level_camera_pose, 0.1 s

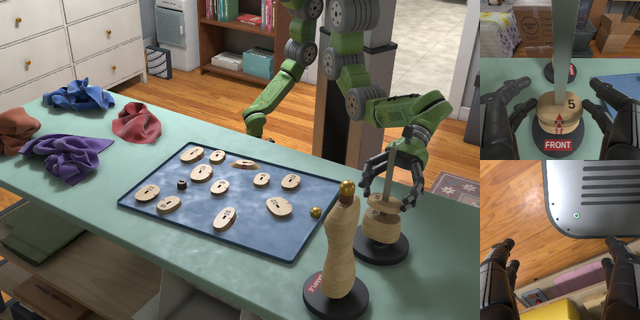R 44 1191 1833, 0 100 0, 50 0 -87, 126, tips 18 -74 147, 18 74 147, -18 74 147, -18 -74 147. L 311 696 985, -53 47 -71, -80 -1 60, 84, tips 18 50 146, 18 -50 147, -18 -43 147, -18 43 147. Base. Camera 1627, -1 52 85, 100 1 0
R511798708500600500550500413126t500500500i500500500m500500500r500500500 L578674496447547429420499560084t500500500i500500500m500500500r500500500 B500500500

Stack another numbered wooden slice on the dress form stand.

L578680496447547429420499559084i500500499m500509499r500491499
